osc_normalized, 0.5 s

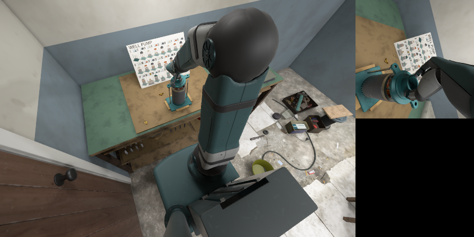R 540 -94 258, 13 -38 -91, 95 31 0, 25, tips 15 18 125, 15 72 125, 6 45 63. Base. Head -24 60. Camera 2 145 797, 46 -21 -86, -41 -91 0

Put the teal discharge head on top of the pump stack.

[0.015, -0.026, -0.046, 0.000, 0.000, 0.000, 0.80, 0.000, 0.000, 0.000, 0.000, 0.000, 0.000, 0.000, 0.000, 0.000, 0.000, 0.000, 0.000, 0.000, 0.000]
